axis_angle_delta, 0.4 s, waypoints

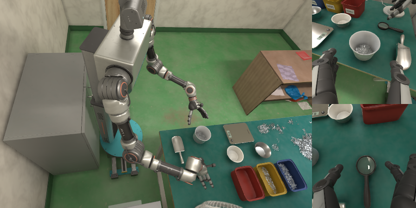R 680 -327 853, 57 20 -80, 33 -94 0, 104, tips 0 -62 145, 23 102 129, 0 60 147, -23 102 129. L 593 23 874, 49 -62 -62, -78 -62 0, 126, tips 0 76 145, 23 -74 147, 0 -74 147, -23 -74 147. Base. Camera 274 -718 2013, -1 57 -82, 97 21 14

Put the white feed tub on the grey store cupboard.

right position: 0.9 -0.4 -8.7; rotation: -0.67 -0.01 -0.74 0.6; gripper: 10.5; thumb: 0.0 0.0 0.0; index: 0.0 0.0 0.0; middle: 0.0 0.1 0.0; ring: 0.0 0.0 0.0
left position: 5.1 -7.0 -6.5; rotation: -0.52 -0.80 0.31 0.3
base: 0.0 0.0 0.0
